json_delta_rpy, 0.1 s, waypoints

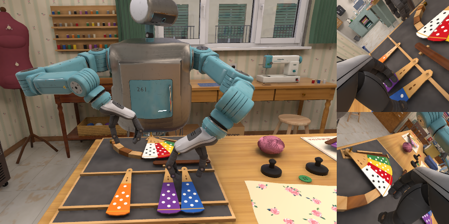R 474 -73 90, 5 2 -100, -6 100 2, 42, tips 15 18 125, 21 75 126, 4 76 125. L 622 115 53, -1 0 -100, 1 100 0, 43, tips 15 -18 124, 21 -76 125, 4 -75 125. Base. Camera 1112 49 385, -95 3 -30, 3 100 -1

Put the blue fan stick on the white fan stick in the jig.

{"right": {"position": {"x": 62.4, "y": -51.0, "z": 7.2}, "rotation": {"roll": -0.6, "pitch": 1.5, "yaw": -2.0}, "thumb": {"thumb_x": -0.2, "thumb_y": -0.1, "thumb_z": 0.0}, "index": {"index_x": 0.0, "index_y": 0.1, "index_z": 0.0}, "middle": {"middle_x": 0.1, "middle_y": -0.6, "middle_z": 0.9}}, "left": {"position": {"x": -0.4, "y": 0.9, "z": 0.7}, "rotation": {"roll": 0.0, "pitch": -0.1, "yaw": 0.6}, "grip": 0.45, "thumb": {"thumb_x": 0.3, "thumb_y": 0.1, "thumb_z": -0.1}, "index": {"index_x": 0.0, "index_y": -0.7, "index_z": 0.2}, "middle": {"middle_x": 0.0, "middle_y": 0.4, "middle_z": -0.7}}, "base": {"forward": 0.0, "left": 0.4, "turn_left": 0.0}}
